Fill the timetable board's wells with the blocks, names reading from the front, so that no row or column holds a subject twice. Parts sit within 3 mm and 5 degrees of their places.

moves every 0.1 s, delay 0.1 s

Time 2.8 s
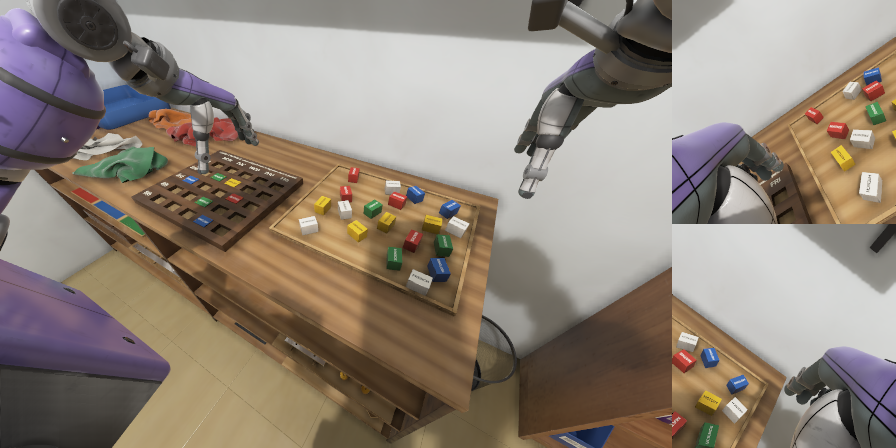C544 R562542320500600500548500588096t515488623i521606624m504606625r487607622e600517246 L451553350500600500452500412096t515512623i521394624m504394625r487393622e392548291 E528544

hold
R500504500 L500503500
R500512500e501512502 L500511500e499508500
R501520501e502522503 L500520500e499516500
R501525501499500500500e502527504 L500526500499500500500e500523501
R500525500e502526503 L500525500e501526501
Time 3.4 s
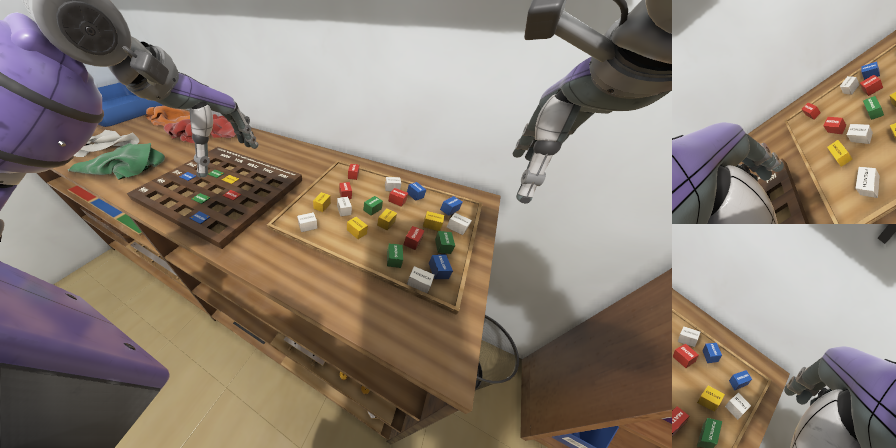C544 R562543319500600500548500588096t515488623i521606624m504606625r487607622e600517245 L451554349500600500452500412096t515512623i521394624m504394625r487393622e391547290 E528544

R499524499e502526503 L500525500500500500500e501526501
R499518499e502522503 L500518500e500521501
R500510500501500500500e501513502 L500510500e500513501
R500501500 Le499503500
R500499500
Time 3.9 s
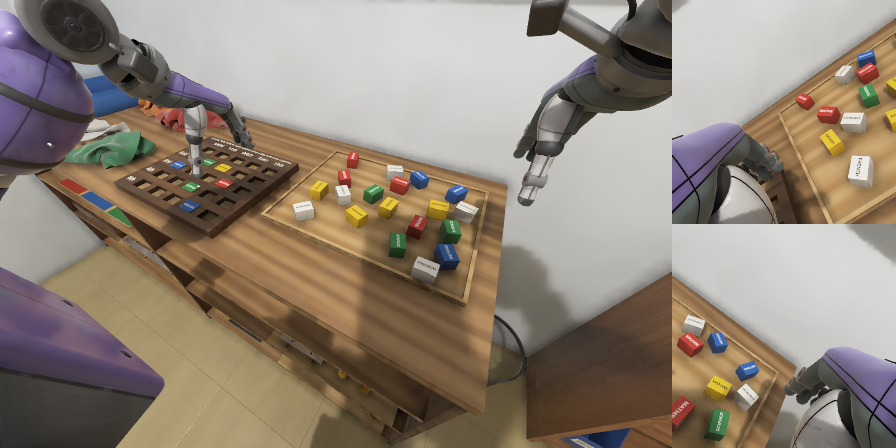C544 R560542317500600500547500588096t515488623i521606624m504606625r487607622e600518245 L450553347500600500453500412096t515512623i521394624m504394625r487393622e390548288 E528544

L500501500500500500500
hold
hold
B500501500
B500503501
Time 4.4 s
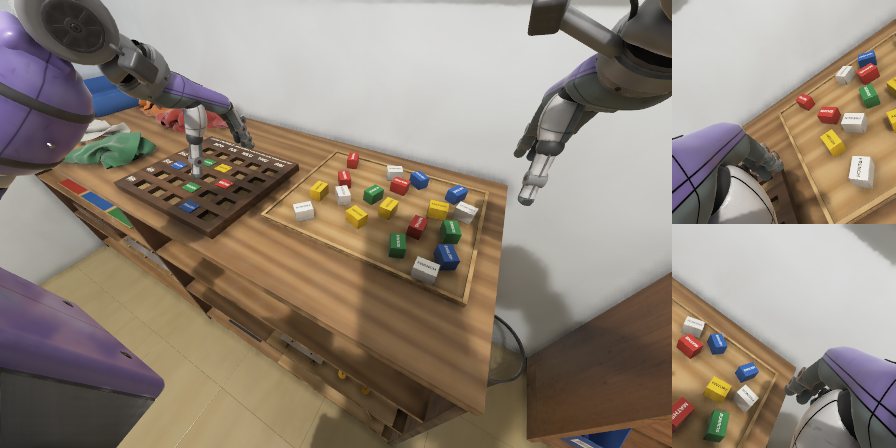C544 R560542317500600500547500588096t515488623i521606624m504606625r487607622e600518245 L450554347500600500453500412096t515512623i521394624m504394625r487393622e390548288 E528544

B501506501
B501510502
B502513503
B502516504
B502519504
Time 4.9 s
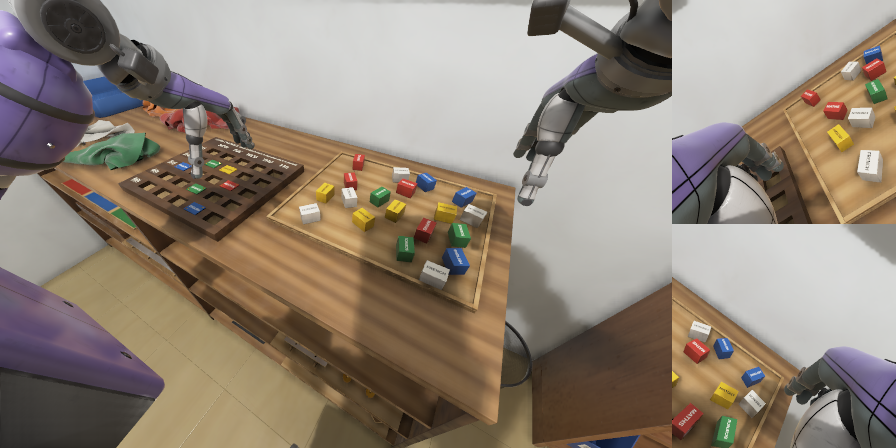C544 R560542317500600500547500588096t515488623i521606624m504606625r487607622e601518244 L450554347500600500453500412096t515512623i521394624m504394625r487393622e391548288 E528544

B502523504
B503525505
B503527506
B503530506
B503533506
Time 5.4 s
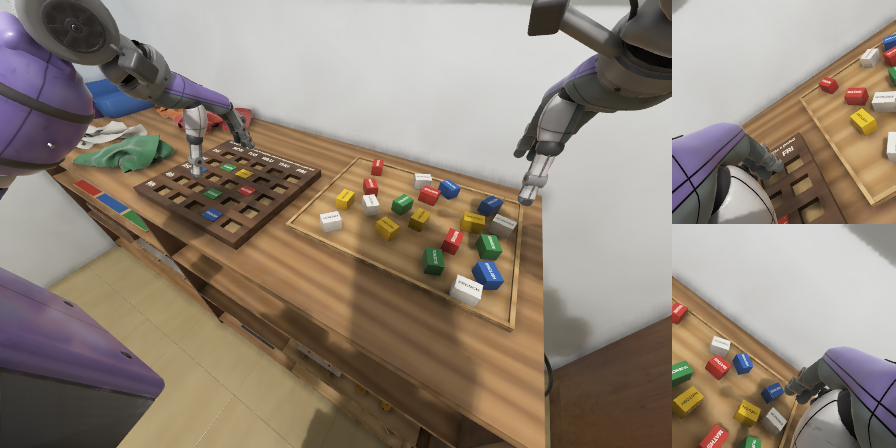C544 R560542317500600500547500588096t515488623i521606624m504606625r487607622e602518244 L450554347500600500453500412096t515512623i521394624m504394625r487393622e391548288 E528544

B503534507
B504535508
B504537508
B504539508
B504541508
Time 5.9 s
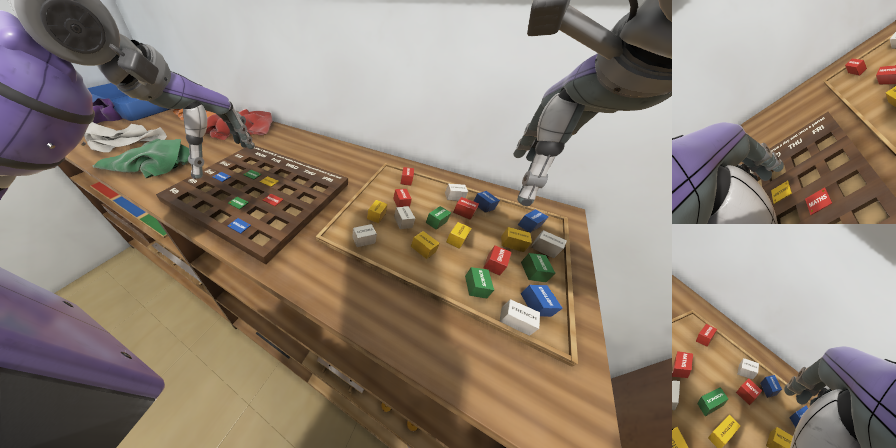C544 R560542317500600500547500588096t515488623i521606624m504606625r487607622e602518244 L450554347500600500453500412096t515512623i521394624m504394625r487393622e392548287 E528544

B504541508
B504541509
B504541509
B505542509
B505542508
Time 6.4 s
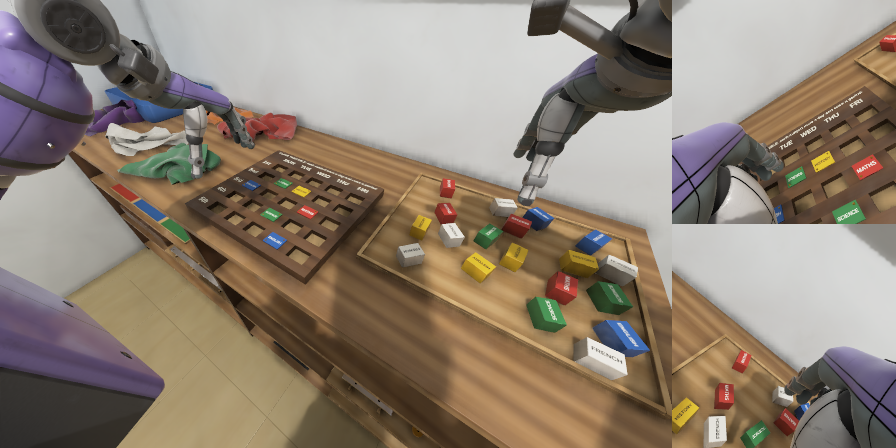C544 R560542317500600500547500588096t515488623i521606624m504606625r487607622e602518244 L450554347500600500453500412096t515512623i521394624m504394625r487393622e392548287 E528544

B504540508
B504540508
B504539509
B504537508
B504535507
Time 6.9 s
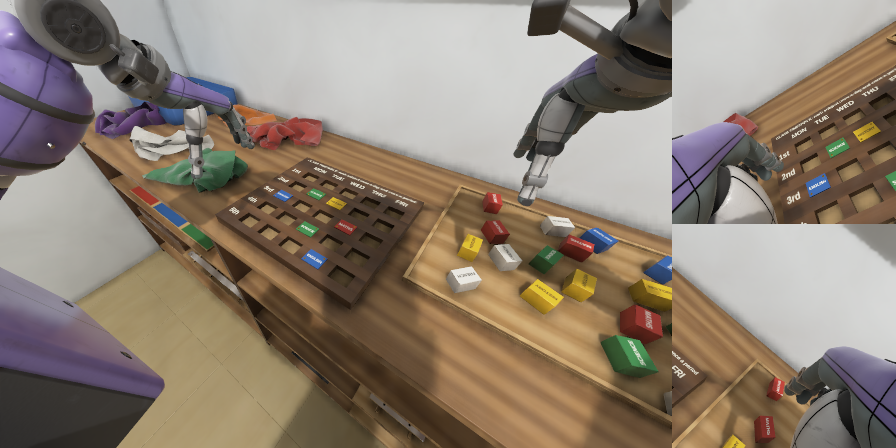C544 R560542317500600500548500588096t515488623i521606624m504606625r487607622e602518243 L450554347500600500453500412096t515512623i521394624m504394625r487393622e392548287 E528544

B503534507
B503532507
B503530506
B503527505
B503525505
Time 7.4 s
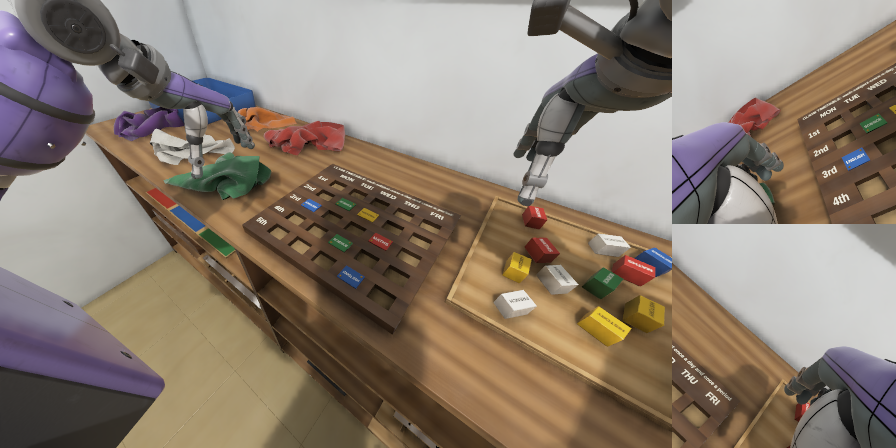C544 R560542317500600500548500588096t515488623i521606624m504606625r487607622e602518244 L450554347500600500452500412096t515512623i521394624m504394625r487393622e392548287 E528544

B502522505
B502519504
B502516503
B502513503
B501509502
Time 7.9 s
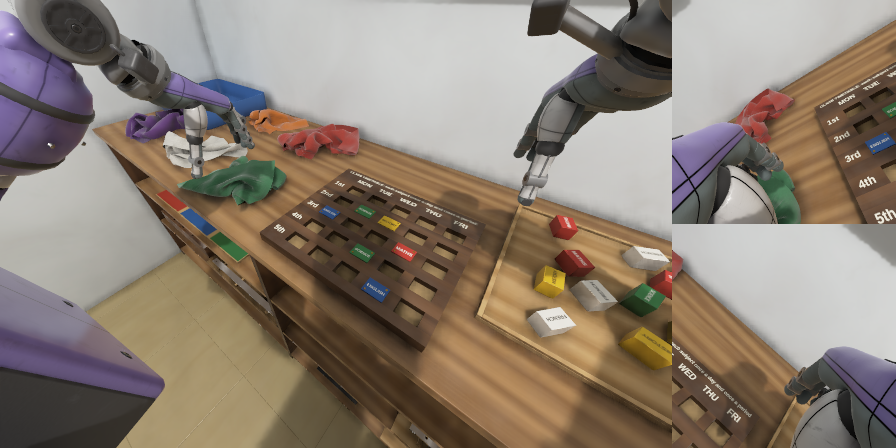C544 R560542317500600500548500588096t515488623i521606624m504606625r487607622e601518245 L450554347500600500453500412096t515512623i521394624m504394625r487393622e391548288 E528544

B500506502
hold
hold
hold
hold
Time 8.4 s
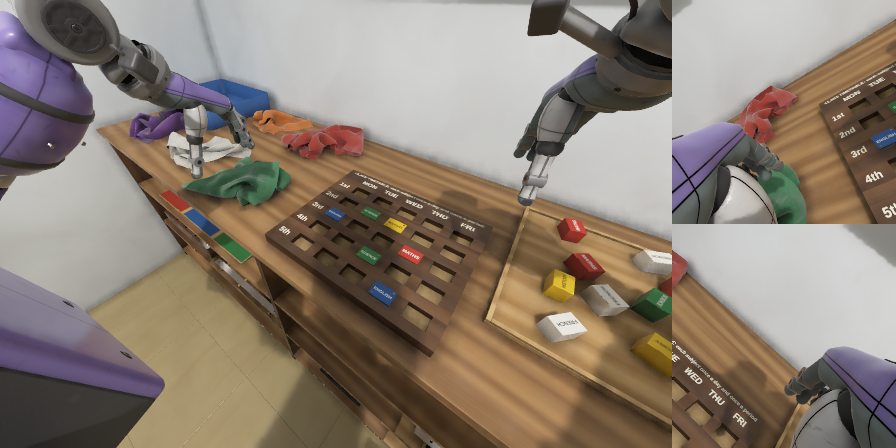C544 R560542317500600500548500588096t515488623i521606624m504606625r487607622e600518245 L450554347500600500453500412096t515512623i521394624m504394625r487393622e390548288 E528544

hold
E499500
E486500
E459500
E424500
E395500
E382500
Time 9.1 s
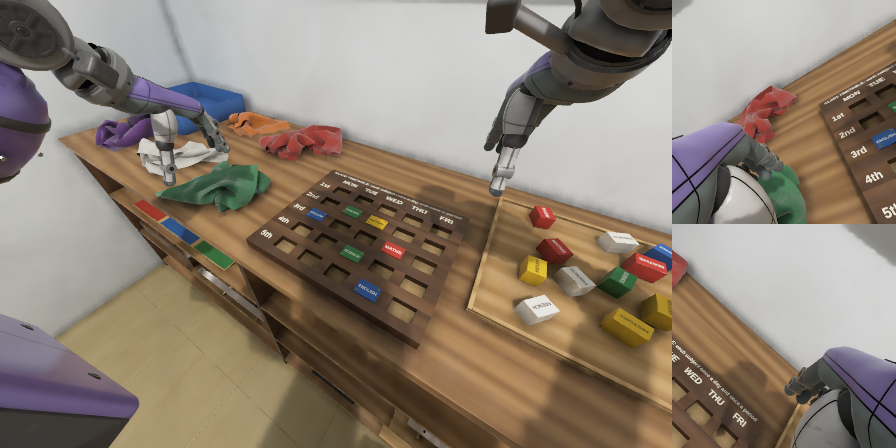C544 R548542324500600500536500593096t515488623i521606624m504606625r487607622e597518258 L435554340500600500464500407096t515512623i521394624m504394625r487393622e383548274 E521544

E388500
E414500
hold
hold
hold
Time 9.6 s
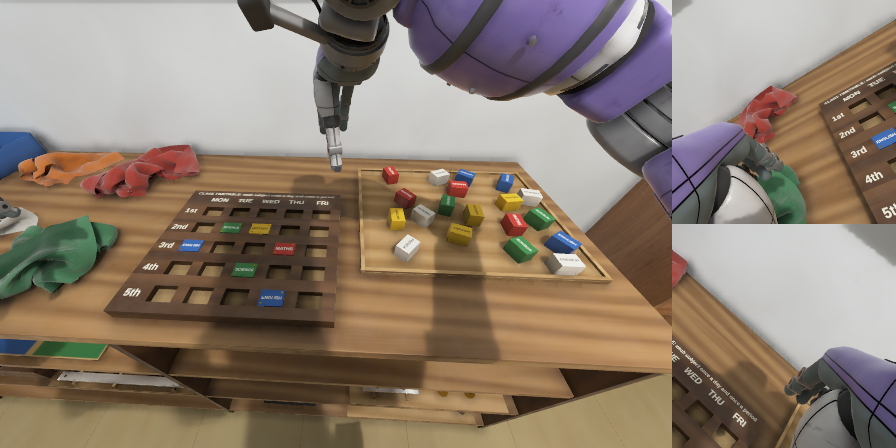C544 R495542336500600500485500599096t515488623i521606624m504606625r487607622e570518303 L388554294500600500515500401096t515512623i521394624m504394625r487393622e376548211 E491544

hold
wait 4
Ri501500500r500495501
Rm501500500r500472499
Ri502500500m502500500r501440477
Rr502441452
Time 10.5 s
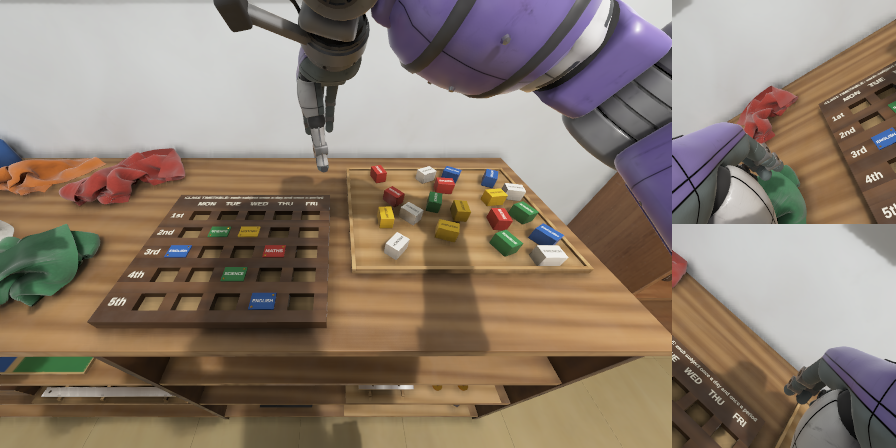C544 R492542336500600500482500598096t515488623i522605624m504606625r487598623e568518305 L387554291500600500518500402096t515512623i521394624m504394625r487393622e377548207 E490544

Rr505467451
Rr502492468
Rr500500489
Rr500500495
hold
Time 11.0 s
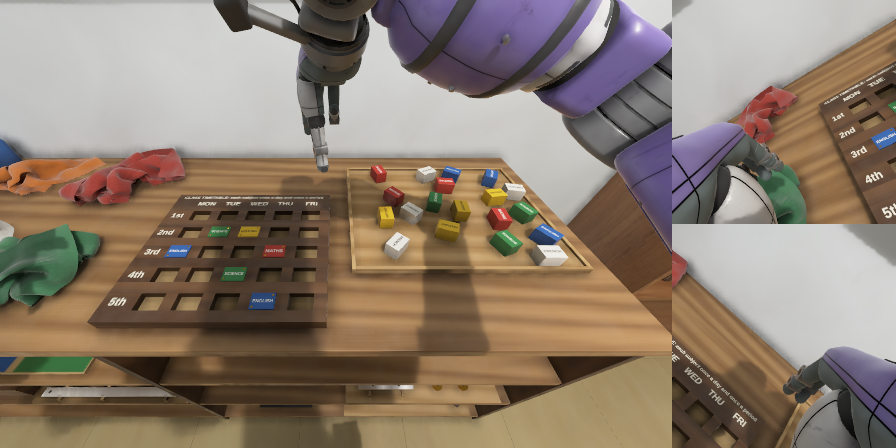C544 R492542336500600500482500598096t515488623i523606624m506606625r490540569e568518305 L387554291500600500518500402096t515512623i521394624m504394625r487393622e377548207 E490544

R499501499499500501500r500500498
R496502498498501503500
R492505496497502505500e500500501
R488507494495502507500e501498500
R486508491493503510500e501498500
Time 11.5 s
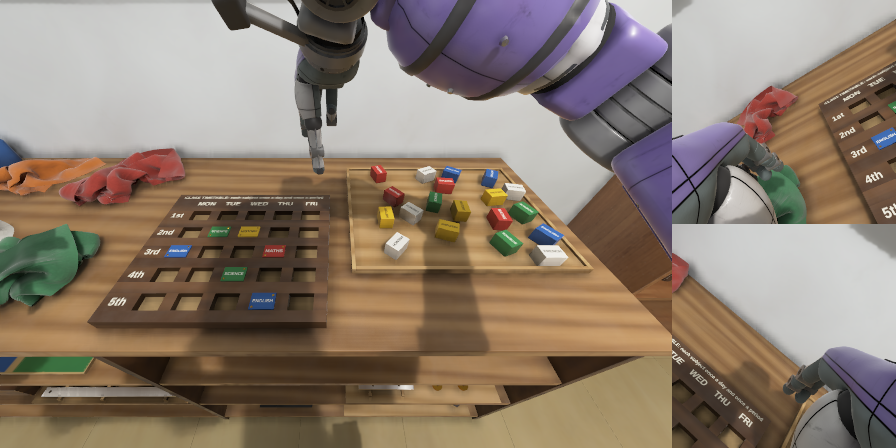C544 R490544335496600497484502599096t515488623i523606624m506606625r490540566e568519305 L387554291500600500518500402096t515512623i521394624m504394625r487393622e377548207 E490544

R483509489490504513500e502499500
R480510486488506514500e502498499 Le500500501
R477511483485508516500e502498499 Le500500501
R476511480482510518500e502499499 Le500500501
R474510479478512520500e503498498
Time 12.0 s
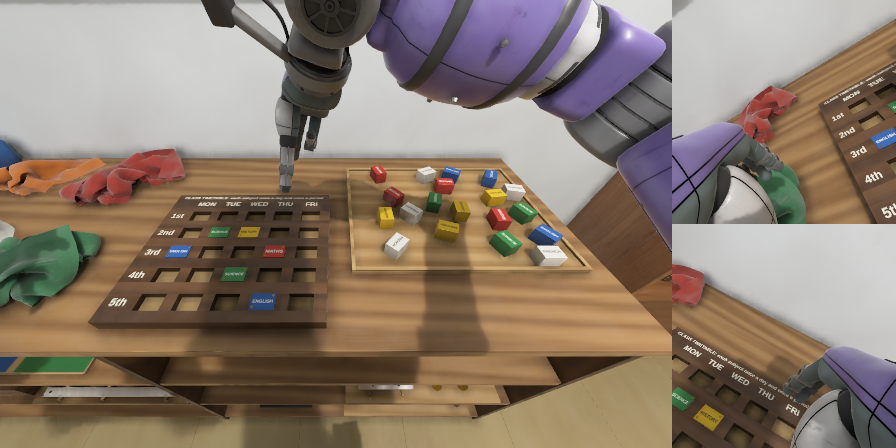C544 R480548328473594481490517598096t515488623i523606624m506606625r490540566e568518305 L387554291500600500518500402096t515512623i521394624m504394625r487393622e377548208 E490544

R474508478475515521500e503498499 Le500500501
R474505478472518521500e503499499 Le500500501
R475503478468520521500e504499499 Le500500501
R475501479463524521500e504499499 Le500500501
R477497484460527520500e504498499 Le500501500
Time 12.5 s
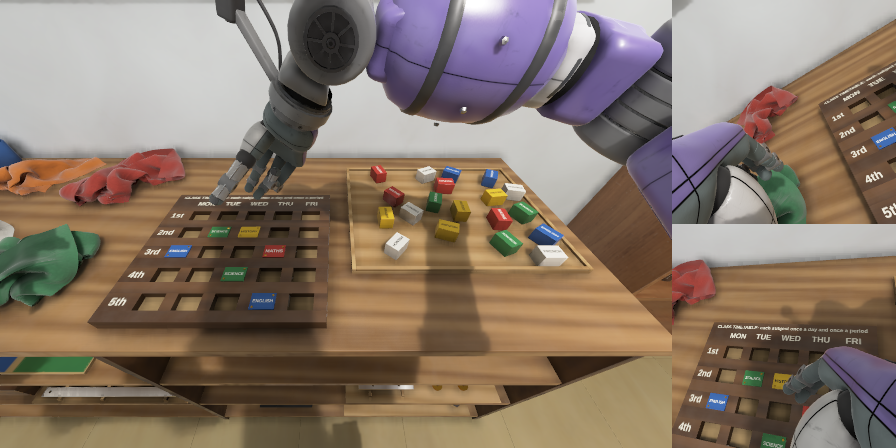C544 R465551316434562457503559581096t515488623i523606624m506606625r490540566e570517304 L387554291500600500518500402096t515512623i521394624m504394625r487393622e377548208 E490544

R479495489456530519500e504497498
R481493496453532518500e505498498
R484493503449535517500e504498498
R488493511445537516500e505498498
R492486518443538517500e505498498
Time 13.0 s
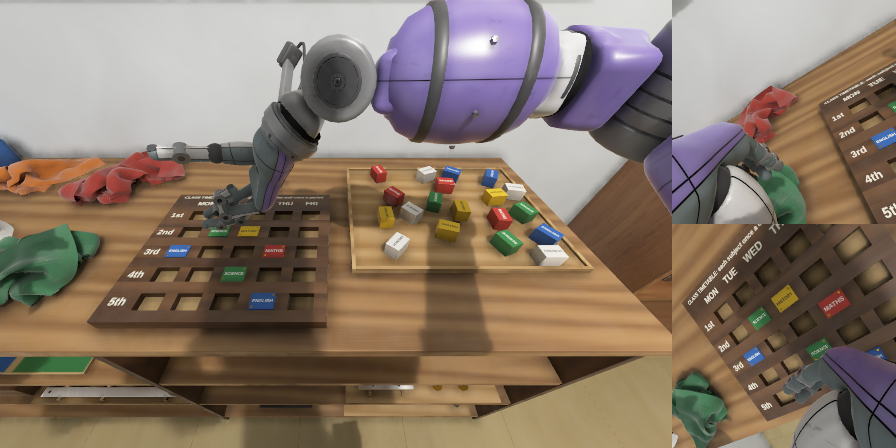C544 R453545312402504479502600510096t515488623i523606624m506606625r490540566e572515303 L387553291500600500518500402096t515512623i521394624m504394625r487393622e377548208 E490544

R496470524439539520500e508494496
R501456526438537524500e511491494
R506449528437535527500
R513451529438532528500
R519458531437531529500
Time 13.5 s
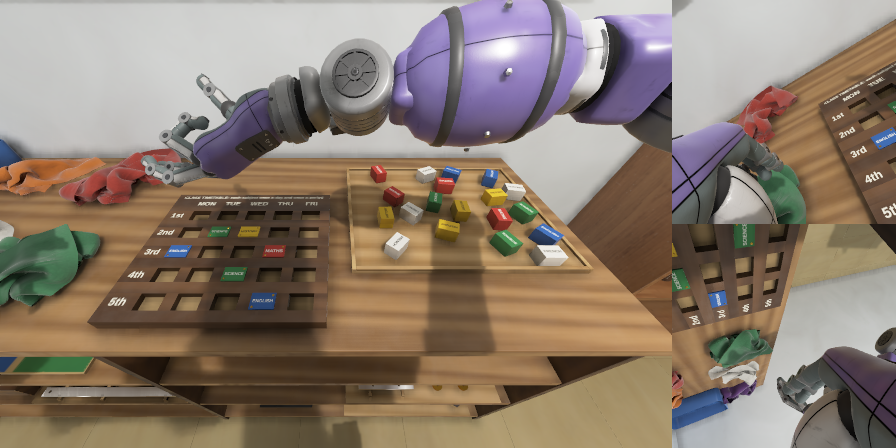C544 R452529327417487555447551432096t515488623i523606624m506606625r490540566e576512301 L387554291500600500518500402096t515512623i521394624m504394625r487393622e377549208 E490544

R524467532437530530500
R528476530438529530500
R532485528439529531500e512494492
R534493524442529531500e511491491
R535500519445529530500e511492491
